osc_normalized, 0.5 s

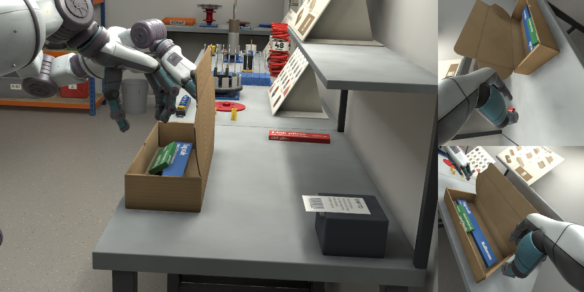R 617 -201 932, 19 1 -98, 83 54 16, 59, tips 21 18 153, 30 98 155, 6 98 155. L 698 345 852, 58 26 -78, -47 88 -6, 18, tips 21 -32 153, 23 -85 155, 9 -54 93. Base. Camera 814 -1326 1221, -4 96 -29, 100 5 4

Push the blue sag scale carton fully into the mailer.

[0.070, 0.616, -0.259, 0.101, 0.032, -0.581, -0.03, -0.001, -0.008, 0.000, 0.000, 0.000, 0.000, 0.006, 0.006, -0.002, 0.598, 0.192, -0.173, 0.035, -0.006, -0.341, 0.60, 0.002, 0.030, 0.000, 0.003, -0.033, 0.001, 0.000, 0.000, 0.000, 0.000, 0.000, 0.000]
